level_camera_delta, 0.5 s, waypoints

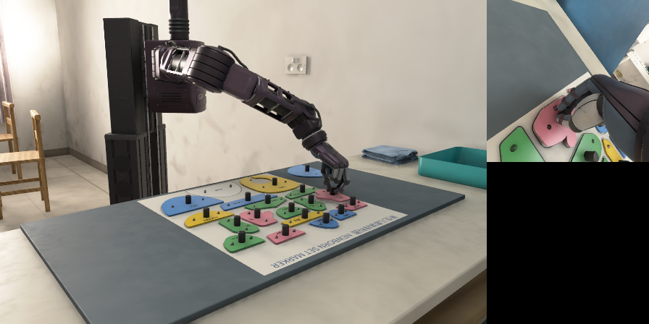R 226 296 974, -3 100 0, 85 3 -53, 6, tips 13 29 104, 20 45 105, 6 51 105, -8 35 51, -18 33 46. Base. Camera 333, 0 23 97, 100 0 0

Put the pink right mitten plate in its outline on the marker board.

R500505500500500500508t500495500i500505500m500505500r500500501l500500501 B500500500
